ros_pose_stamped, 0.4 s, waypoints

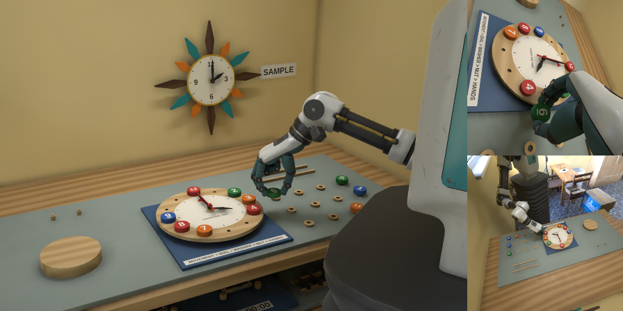R 464 -354 85, 0 0 -100, 87 50 0, 27, tips 15 26 124, 23 68 125, 6 68 125, -10 43 56, -22 42 51. Base. Camera -48 577 590, 52 -77 -37, -83 -56 0
pose: {position: {x: 0.4638, y: -0.3542, z: 0.0853}, orientation: {x: -0.500, y: -0.866, z: 0.001, w: 0.002}}
gripper: {position: 0.0271}
thumb: {thumb_x: 0.0150, thumb_y: 0.0260, thumb_z: 0.1242}
index: {index_x: 0.0234, index_y: 0.0682, index_z: 0.1250}
middle: {middle_x: 0.0064, middle_y: 0.0680, middle_z: 0.1251}
ring: {ring_x: -0.0100, ring_y: 0.0426, ring_z: 0.0560}
little: {little_x: -0.0219, little_y: 0.0417, little_z: 0.0508}
base: {forward: 0.0000, left: 0.0000, turn_left: 0.000}

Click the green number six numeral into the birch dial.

pose: {position: {x: 0.4804, y: -0.2482, z: 0.0858}, orientation: {x: -0.499, y: -0.867, z: 0.000, w: 0.002}}
gripper: {position: 0.0125}
thumb: {thumb_x: 0.0154, thumb_y: 0.0363, thumb_z: 0.1220}
index: {index_x: 0.0227, index_y: 0.0631, index_z: 0.1239}
middle: {middle_x: 0.0062, middle_y: 0.0633, middle_z: 0.1239}
ring: {ring_x: -0.0101, ring_y: 0.0430, ring_z: 0.0559}
little: {little_x: -0.0214, little_y: 0.0413, little_z: 0.0510}
base: {forward: -0.0002, left: 0.0000, turn_left: 0.000}
